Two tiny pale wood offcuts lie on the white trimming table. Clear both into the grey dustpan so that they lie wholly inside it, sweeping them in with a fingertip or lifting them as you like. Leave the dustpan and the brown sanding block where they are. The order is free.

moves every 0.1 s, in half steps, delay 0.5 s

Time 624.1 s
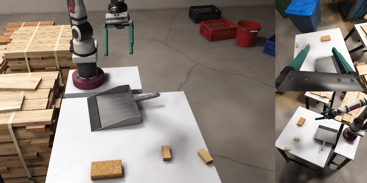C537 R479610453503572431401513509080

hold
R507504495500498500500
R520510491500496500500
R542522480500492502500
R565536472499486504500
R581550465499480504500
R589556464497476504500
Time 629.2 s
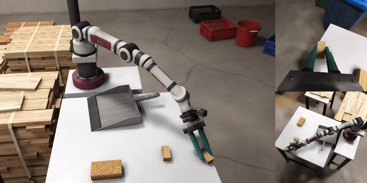C537 R562696410537567436413500450027

R486448510
R484450512
R484464512
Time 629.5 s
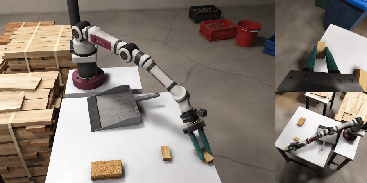C537 R562696410537567436414500450027

R487480508
hold
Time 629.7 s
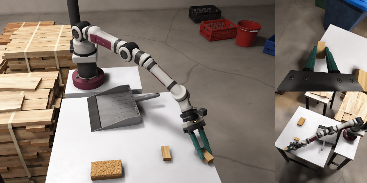C537 R562693410537567436414500450027

hold
hold
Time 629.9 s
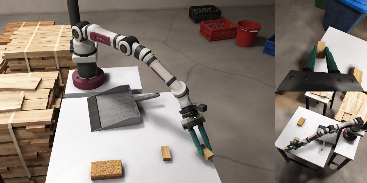C537 R561689410538567436414500450027

R489494506502498502500
R475488516504492503500
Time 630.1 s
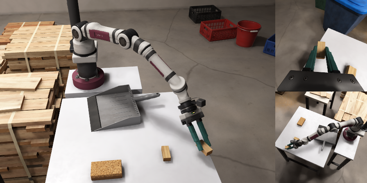C537 R559685412538567436414500450027

R452478531507486505500
R432472544511482506500
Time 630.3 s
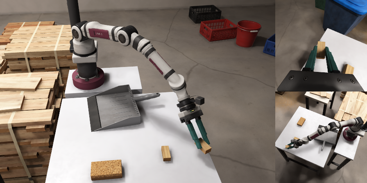C537 R558684412537567436414500450027

R416468555511476506500
R407472562510472504500
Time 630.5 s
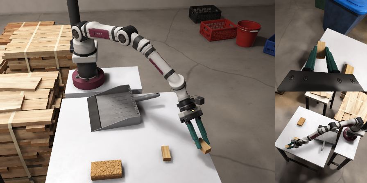C537 R558684412537567436414500450027

R404478565508468501500
R404484567504466499500
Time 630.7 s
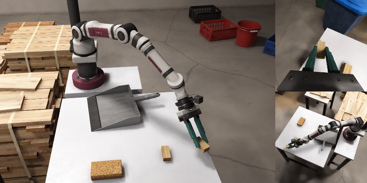C537 R556682413538568437415500448027

R404488569502464498500
R404492567502464498500
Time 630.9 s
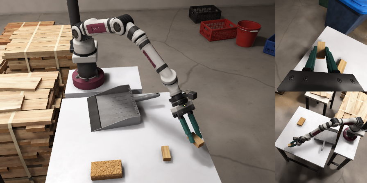C537 R550679417541570442418500443027

R404496565500464498500
R405500563498464498500
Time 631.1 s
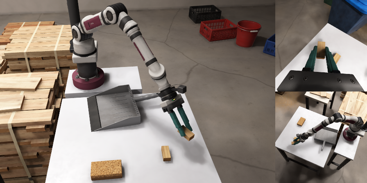C537 R539675424547572450426501433027

R405504563496464497500
R405510563496464497500
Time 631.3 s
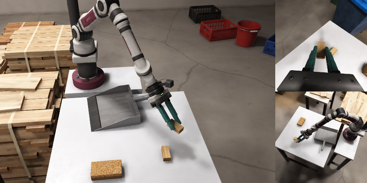C537 R529673431554572456435502424027

R405518561496466497500
R407524560494468499500
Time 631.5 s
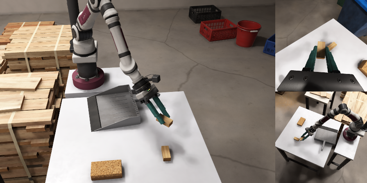C537 R522672436558572461442503418027

R409536558496472499500
R414548555498474500500
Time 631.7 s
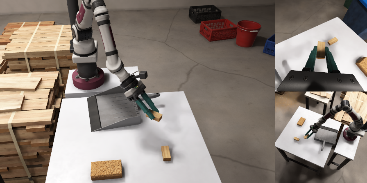C537 R509671444564570470455502410027

R423562548500478500500
R437572540502482500500
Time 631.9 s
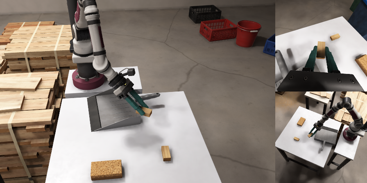C537 R502672449568569475464501407027

R457568527502488500500
R475556516502494500500
